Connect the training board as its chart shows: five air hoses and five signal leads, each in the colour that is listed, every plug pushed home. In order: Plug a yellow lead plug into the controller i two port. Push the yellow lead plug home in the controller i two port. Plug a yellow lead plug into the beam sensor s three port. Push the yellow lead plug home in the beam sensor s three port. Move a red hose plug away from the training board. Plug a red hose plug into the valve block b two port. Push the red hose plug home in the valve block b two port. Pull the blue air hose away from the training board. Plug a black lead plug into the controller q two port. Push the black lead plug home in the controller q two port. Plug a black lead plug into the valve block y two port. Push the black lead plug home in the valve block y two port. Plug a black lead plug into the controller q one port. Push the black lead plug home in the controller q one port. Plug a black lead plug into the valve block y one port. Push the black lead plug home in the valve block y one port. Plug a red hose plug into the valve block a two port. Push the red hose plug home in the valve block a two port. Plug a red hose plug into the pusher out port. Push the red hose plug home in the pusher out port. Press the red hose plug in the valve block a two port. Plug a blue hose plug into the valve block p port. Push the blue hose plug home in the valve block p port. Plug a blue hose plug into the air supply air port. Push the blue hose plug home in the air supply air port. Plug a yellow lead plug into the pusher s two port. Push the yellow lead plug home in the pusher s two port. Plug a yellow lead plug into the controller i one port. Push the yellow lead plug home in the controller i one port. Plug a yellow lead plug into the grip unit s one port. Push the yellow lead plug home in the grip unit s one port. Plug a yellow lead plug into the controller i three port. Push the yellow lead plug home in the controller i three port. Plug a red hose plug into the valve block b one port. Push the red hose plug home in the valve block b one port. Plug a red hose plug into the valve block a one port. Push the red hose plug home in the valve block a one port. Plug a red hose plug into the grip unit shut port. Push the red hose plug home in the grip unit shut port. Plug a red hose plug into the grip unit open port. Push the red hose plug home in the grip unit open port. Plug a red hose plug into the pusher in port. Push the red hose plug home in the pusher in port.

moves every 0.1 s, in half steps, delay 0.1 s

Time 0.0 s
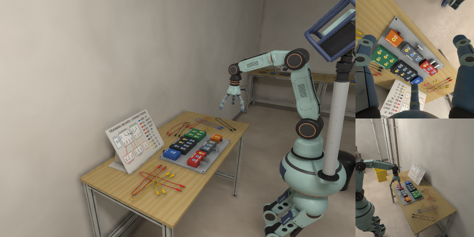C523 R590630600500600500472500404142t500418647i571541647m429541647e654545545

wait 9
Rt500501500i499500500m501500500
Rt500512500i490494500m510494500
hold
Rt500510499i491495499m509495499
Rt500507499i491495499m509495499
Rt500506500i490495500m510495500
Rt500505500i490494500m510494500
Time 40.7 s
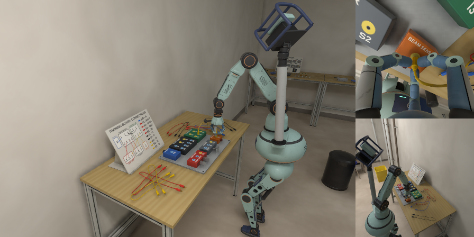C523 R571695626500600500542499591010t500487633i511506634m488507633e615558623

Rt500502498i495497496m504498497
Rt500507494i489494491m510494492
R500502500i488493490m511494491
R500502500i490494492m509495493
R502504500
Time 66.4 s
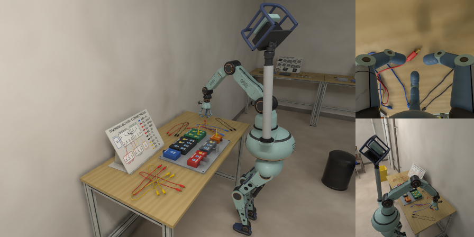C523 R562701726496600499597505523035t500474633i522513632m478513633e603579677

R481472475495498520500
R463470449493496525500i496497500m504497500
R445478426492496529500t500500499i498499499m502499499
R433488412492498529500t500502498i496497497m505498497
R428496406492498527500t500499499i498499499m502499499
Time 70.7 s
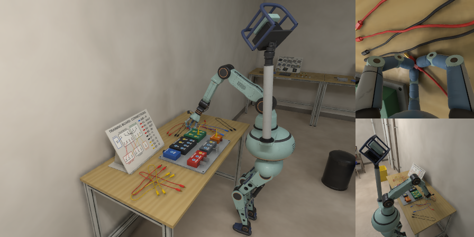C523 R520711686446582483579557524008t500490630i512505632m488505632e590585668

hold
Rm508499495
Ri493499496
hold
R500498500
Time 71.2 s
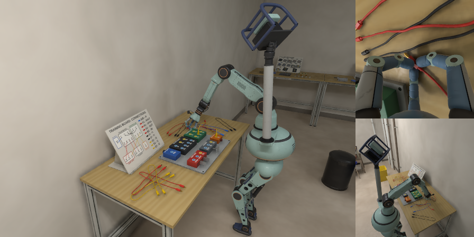C523 R520711686446582483579557524008t500490630i512505632m488505632e590585668

R500490500
R498476500t500499501i492499495
R500462500
R500454500
R500450500
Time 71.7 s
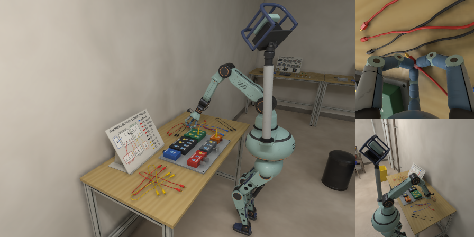C523 R520705686446582483579557524008t500490630i512505632m488505632e592580666

R500454500
R500468500
R500480500i491499495
hold
hold
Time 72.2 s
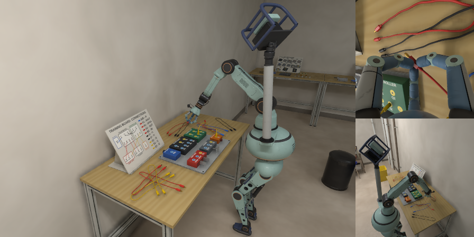C523 R520696686446582483579557524008t500489630i512505632m488505632e595575663

hold
R500484500502498498500t500502499i489498492m511498492
R498470498505496495500i488497492m512497492
R499466494508492489500
R497470492510490485500
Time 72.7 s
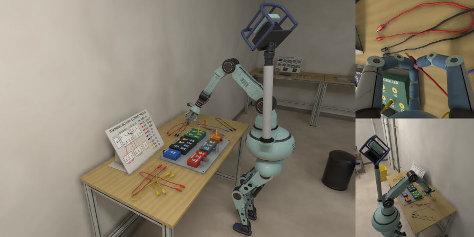C523 R520692685448584484580555526008t500490630i512505632m488505632e596572662

R498472488512488483500t500501500
R498472484513488482500m512498492
R499474478513488482500
R498476473513488480500
R498478469513486478500t500500501
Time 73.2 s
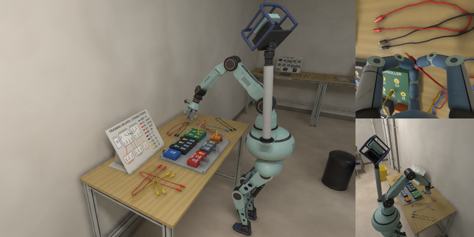C523 R520685682463592489583539540008t500490630i512505632m488505632e597567655

R499480464515486476500
R498482455518486472500i488498491
R499484447520486470500
R498486441522486469500i488498492
R499490435525484467500
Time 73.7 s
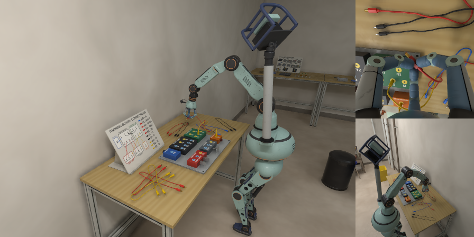C523 R521679670489599502583508556008t500490630i512505632m488505632e593566643

R499494433525486467500t500499501
R499498429525486467500
R500500425524488469500
R499502421526488469500i488497491
R499502417526486469500t500500501m513498491
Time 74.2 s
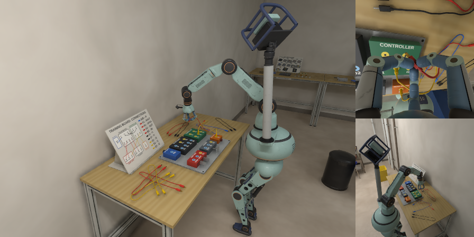C523 R522678651516595525572471563008t500490630i512505632m488505632e583572628

R500502411526486469500i487497491
R500502407526486471500
R501506403528482471500
R501512399528480471500i488497491
R503516404526480475500m512498492
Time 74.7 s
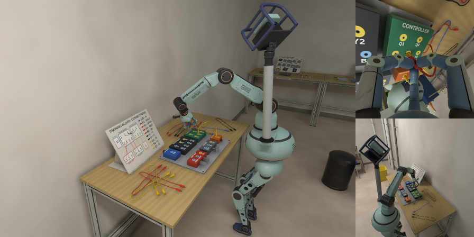C523 R522678627534578552550438560008t500490631i512505632m488505632e573587608

R503518432519484482500
R501524460514488488500
R501546474512486489500
R501562478512484489500
R502546484507490493500i488498491
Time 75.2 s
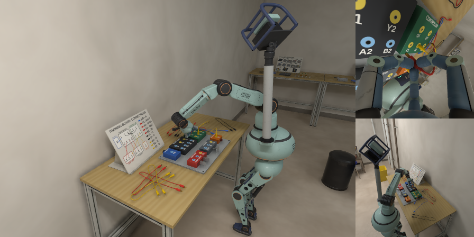C523 R523686613536564568531423555008t500489631i512505632m488505632e568602595

hold
R500500502
hold
hold
Rt500499501
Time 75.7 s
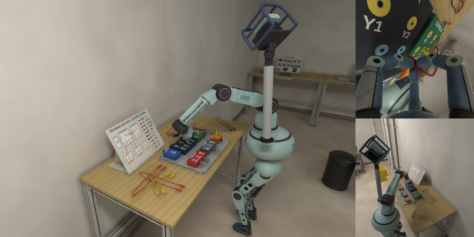C523 R523690612535562571528421555008t500489631i512505632m488505632e568604594

hold
Rm513499491
Rt500500501m513498491
R500504498498500500500i487497490m514498490
R500506498494500499500i486497490
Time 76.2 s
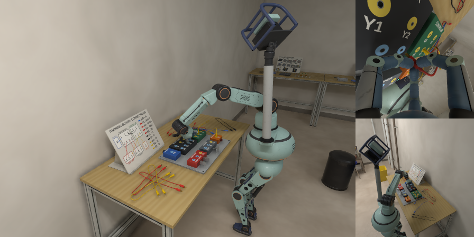C523 R523690612535562570528421555009t500489631i512505632m488505632e568603594

R502508500492500499500i487497491m513498491
R502508502494500499500
R500508502
R500508500
R500508500
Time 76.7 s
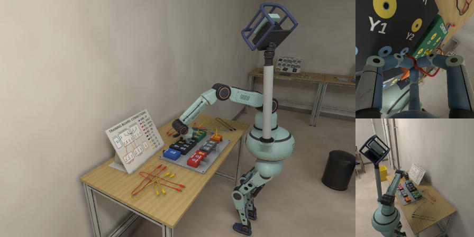C523 R523692612536565568528424558009t500489631i512505632m488505632e568603595

R500506500
hold
Rm513499492
hold
hold
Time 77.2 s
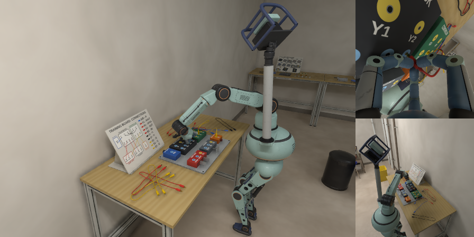C523 R523694612535565568528424558009t500489631i512506632m488506632e567604595

R500500500487500506500t500502499i485496488m515497489
R500500500476500513500t500508496i479492482m521493482
R500498498472500514500t500510493i477491477m524492478
R500500498474500515500t500509495
R498504498483500508500t500506497i476490477
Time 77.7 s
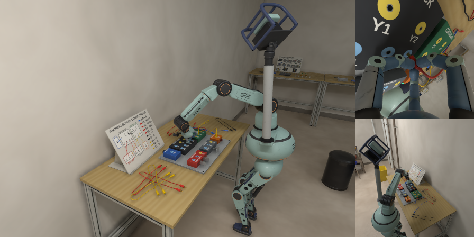C523 R523694611529577556534436570006t500493629i512506631m488506632e571593600

R498510498t500504499i476491478m524491477
R498512498498500500500m524492478
R498512498t500503500
R500508500i476490476
Ri476490477
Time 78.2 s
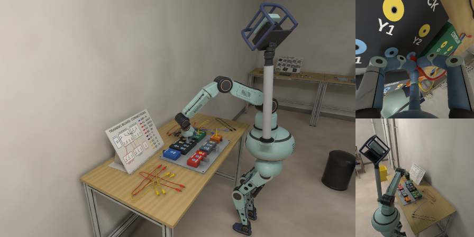C523 R522695611527581552535441573005t500494628i512506632m488506632e571592601

Rt500502501
Ri476491477
Rt500501501i481492483m519492484
Ri492497495m508498495
Rt500499500i501500500m499500500
Rt500496500i503502500m497502500
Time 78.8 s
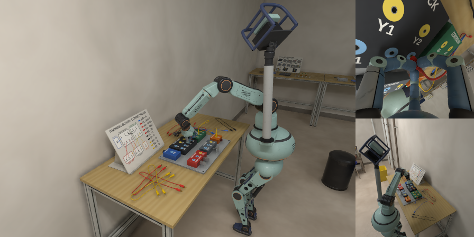C523 R523695611527581552535441573005t500495628i512507632m488506632e571592601

Rt500494500i505502500m495503500
R500500500t500491502i505503500m495503500
Rt500492504i502502501m498502501
Rt500493504
hold
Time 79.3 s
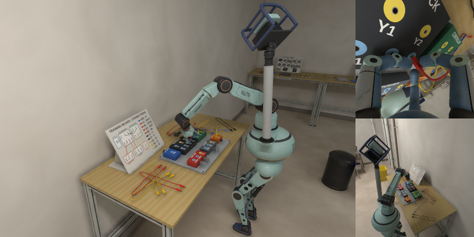C523 R523696611527581552535441573020t500485630i517509632m483509632e571592601

Rt500496502
Rt500496502
R500500500496500503500t500495502
R500500500489500507500
R502500502478500511500t500495502
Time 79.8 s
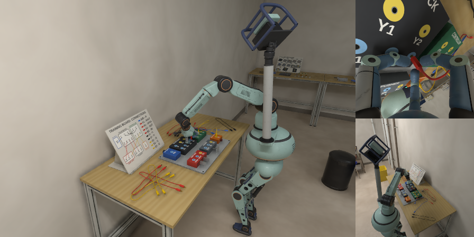C523 R522695611526583550536444574022t500481632i516510633m484510633e571591601

R503498504468500516500
R503496506463500519500t500500501
R503496506463502519500t500502499
R503496504461502519500t500503499
R503498504461500519500
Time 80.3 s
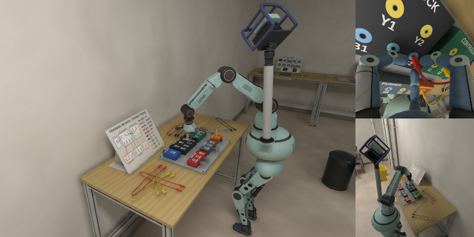C523 R523695611512597522543475587023t500479633i516510633m484510633e578578611

R503498504467500518500
R501498504474500513500
R500498502485500506500
hold
hold
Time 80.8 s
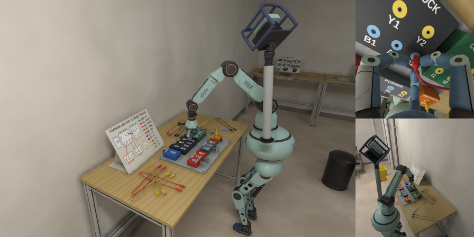C523 R523695612500600500544500590022t500481633i516510633m484510633e583571619

Rt500505500i496497500m504497500
hold
Rt500505500i496497500m505497500
Rt500504500i495498500m505497500
Rt500504500i496498500
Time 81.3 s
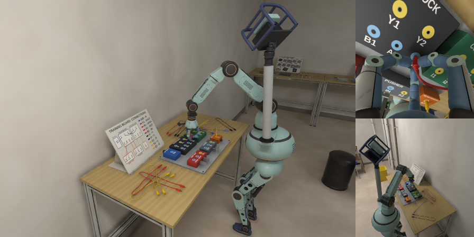C523 R523695612501600500544500590011t500487633i512507633m488506633e583571619

Rt500503497i495497496m505497496
Rt500506494i489494490m511494490
Rt500504495i491495492m509495492
R500500500t500505496i489495492m510495492
R500502500t500507495i487493490m513494490
